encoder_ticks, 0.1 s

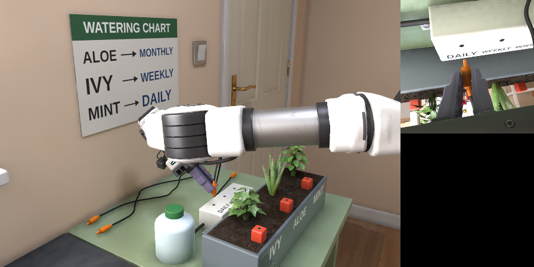R joints -26 84 99 71 55 106 -57, 689 -129 108, -71 -12 -69, 17 -99 0, 12. Torso joints 676. Base. Camera 275 575 492, 51 -81 -29, -85 -53 0
1749,3003,3180,2858,2669,3250,1400,12,676,0,0,2048

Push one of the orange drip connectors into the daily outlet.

1757,2990,3189,2842,2675,3250,1410,0,676,0,0,2048
